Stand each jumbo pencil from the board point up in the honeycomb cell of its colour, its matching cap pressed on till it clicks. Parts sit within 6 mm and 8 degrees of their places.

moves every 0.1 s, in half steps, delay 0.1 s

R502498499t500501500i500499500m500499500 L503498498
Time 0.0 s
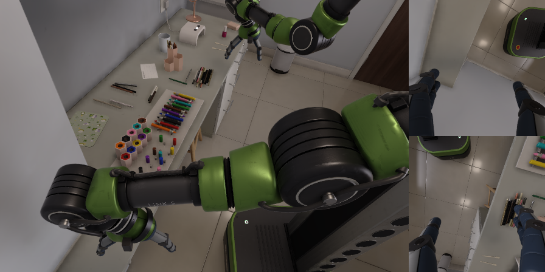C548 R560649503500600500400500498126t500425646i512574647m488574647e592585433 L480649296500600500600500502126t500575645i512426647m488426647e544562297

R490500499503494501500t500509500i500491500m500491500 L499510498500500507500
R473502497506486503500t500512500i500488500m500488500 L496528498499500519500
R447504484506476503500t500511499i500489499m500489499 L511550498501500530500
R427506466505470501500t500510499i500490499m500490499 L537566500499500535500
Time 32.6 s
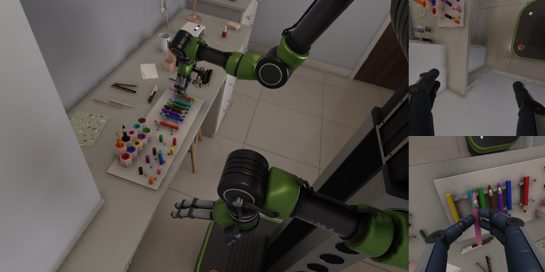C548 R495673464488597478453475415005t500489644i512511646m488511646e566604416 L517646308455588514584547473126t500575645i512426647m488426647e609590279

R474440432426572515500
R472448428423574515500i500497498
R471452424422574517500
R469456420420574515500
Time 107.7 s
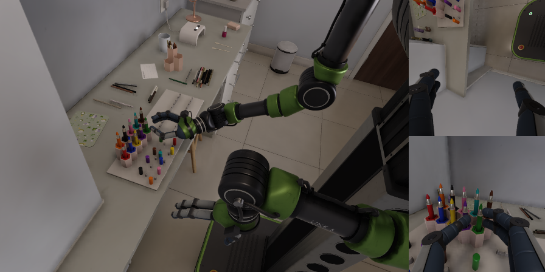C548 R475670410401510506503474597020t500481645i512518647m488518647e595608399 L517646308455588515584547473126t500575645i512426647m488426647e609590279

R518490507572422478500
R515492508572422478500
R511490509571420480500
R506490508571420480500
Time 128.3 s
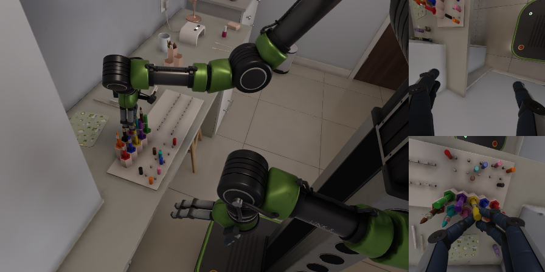C548 R457662398499599488493488401003t500489645i512513647m488504645e542595396 L517646308455588515584547473126t500575645i512426647m488426647e609590279

R503524500t500501500i500498500
Rt500499500i500501500m500501500
Rt500498500i500502500m500503500
R503502500t500497500i500503500m500504500
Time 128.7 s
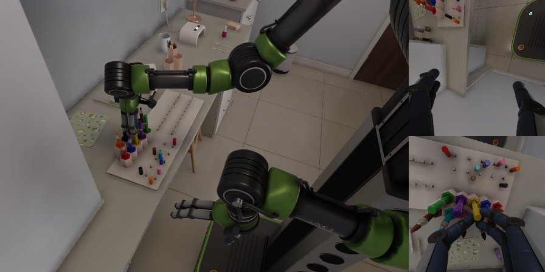C548 R457665398499599488493488401005t500488645i512514647m488505645e541595396 L517646308455588515584547473126t500575645i512426647m488426647e609590279

Rt500496500i500504500m500505500
Rm500506501
Ri500500499m500507501
Rt500499500
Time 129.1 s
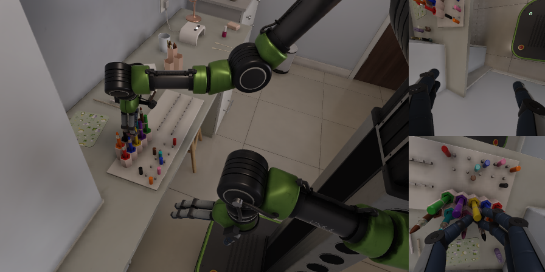C548 R457665398499599488493488401014t500484646i512517647m488513646e541595396 L517646308455588515584547473126t500575645i512426647m488426647e609590279

Rt500499500m500504501
hold
hold
R510486498500496500500
R521474494500490500500t500498500i500502500m500503500
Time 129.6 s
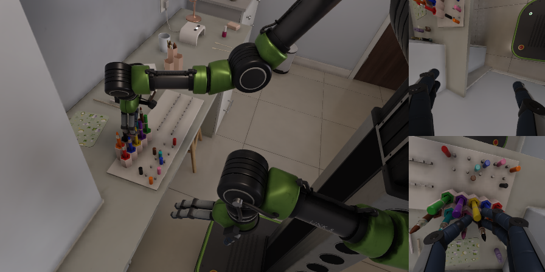C548 R457665398499599488493488401016t500483646i512516646m488515647e542595396 L517646308455588515584547473126t500575645i512426647m488426647e609590279

R537470488500472500500
R552478477500452500500
R567500466500432500500
R576524455500418500500
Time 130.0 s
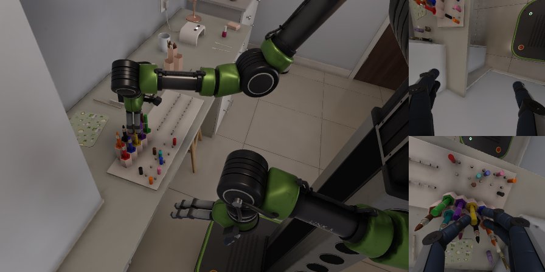C548 R464662395501599488513488402020t500481646i512518646m488518647e551599396 L517646308455588515584547473126t500575645i512426647m488426647e609590279

R582550449500410500500
R580566448500408500500
R572576451500412500500
R560578459500420500500
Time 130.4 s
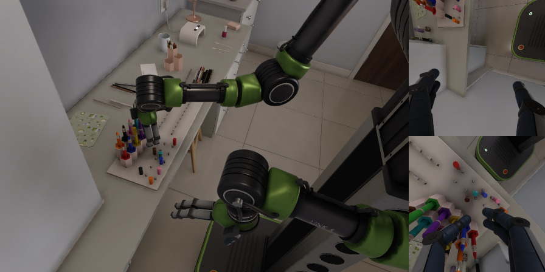C548 R477672387508599491561488422020t500481646i512518646m488518647e566605396 L517646308455588515584547473126t500575645i512426647m488426647e609590279

R543572469500438500500
R528562480499458502500
R516542488499476502500
hold
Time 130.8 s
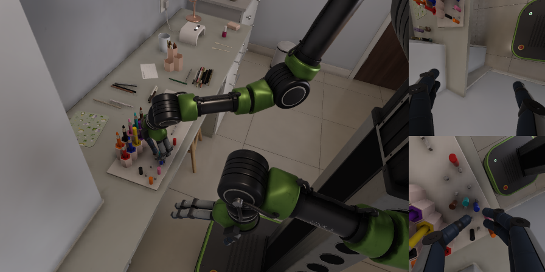C548 R481680384510599493577488437020t500481646i512518646m488518647e571606396 L517646308455588515584547473126t500575645i512426647m488426647e609590279

hold
hold
hold
hold
R503514503
